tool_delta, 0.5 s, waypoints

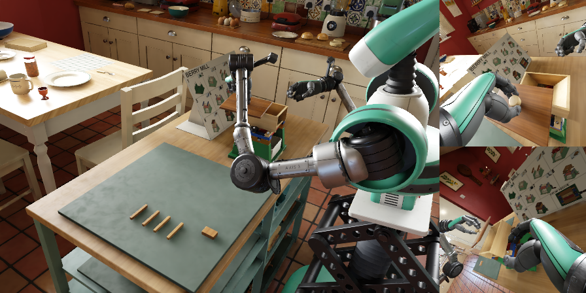R 346 530 1287, -45 12 -88, -87 14 47, 36, tips 15 21 124, 23 72 125, 6 72 125, -10 40 66, -22 39 59. L 118 475 1105, 25 95 18, 23 12 -97, 19, tips 15 -29 124, 24 -62 125, 6 -64 125, -10 -43 56, -22 -41 51. Base. Camera 738, 3 52 85, 100 -5 0

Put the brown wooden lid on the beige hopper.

R500500500500500500501t500499500i500500500m500500500r500500500l500500500 L585466519498502508486t501494499i499504499m500503499r500500500l500500501 B500500500
